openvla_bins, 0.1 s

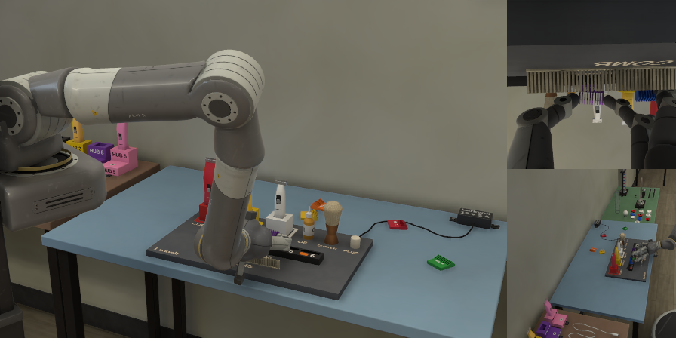R 33 162 1539, 37 2 93, -91 -21 37, 42, tips 0 -34 175, 30 111 167, 0 32 178, -30 111 167. Base. Camera 732, 0 -94 -33

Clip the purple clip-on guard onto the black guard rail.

128 128 128 128 128 128 73 128 126 128 128 128 128 128 130 128 128 128 128 128 128 128
